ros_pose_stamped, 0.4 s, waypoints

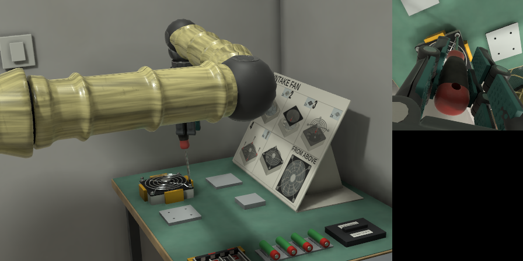R 771 122 199, 0 1 -100, -81 -59 -1, 31. Base. Camera -109 -1119 631, 57 78 -28, 80 -60 -6
pose: {position: {x: 0.7711, y: 0.1218, z: 0.1995}, orientation: {x: -0.892, y: 0.451, z: 0.000, w: 0.004}}
gripper: {position: 0.0308}
base: {forward: 0.0000, left: 0.0000, turn_left: 0.000}

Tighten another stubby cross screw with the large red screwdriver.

pose: {position: {x: 0.7670, y: 0.1199, z: 0.1981}, orientation: {x: -0.643, y: 0.765, z: 0.003, w: 0.002}}
gripper: {position: 0.0000}
